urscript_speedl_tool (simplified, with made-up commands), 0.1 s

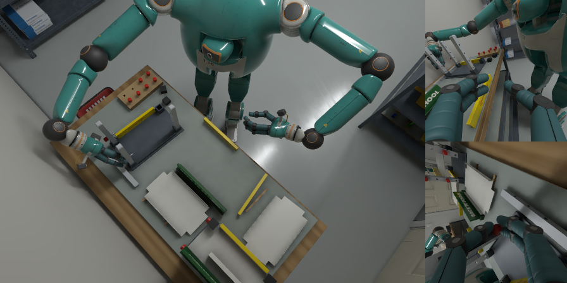R -310 988 279, 71 66 -24, -65 75 16, 7, tips 0 -13 146, 12 9 146, -12 14 147. L 152 969 443, -85 27 45, 52 36 77, 25, tips 0 22 145, 12 -20 147, -12 -21 146. Base. Camera 1092, 1 94 34, 100 -1 0

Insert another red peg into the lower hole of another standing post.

right: speedl(in_tool([0.000, 0.000, 0.000, 0.00, 0.00, 0.00]), a=5)
right: rq_move(245)
right: set_thumb([0.000, 0.000, 0.000])
right: set_index([0.000, 0.000, 0.000])
right: set_middle([0.000, 0.000, 0.000])
left: speedl(in_tool([0.000, 0.000, 0.000, 0.00, 0.00, 0.00]), a=5)
left: rq_move(203)
left: set_thumb([0.000, 0.000, 0.000])
left: set_index([0.000, 0.000, 0.000])
left: set_middle([0.000, 0.000, 0.000])
set_base([0.000, 0.000, 0.00])
